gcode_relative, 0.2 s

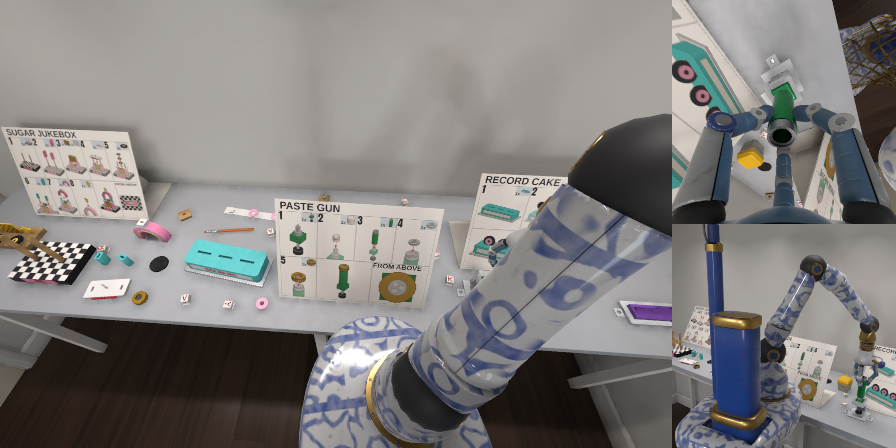R 300 -313 163, 2 1 -100, -37 93 0, 24, tips 0 -21 146, 17 10 146, -18 9 146. Base. Camera 14 143 779, 60 -6 -79, -11 -99 0

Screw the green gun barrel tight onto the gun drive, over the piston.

G91 G1 X0.0 Y0.1 Z-6.1 A0.0 B0.0 C0.0 S9.5
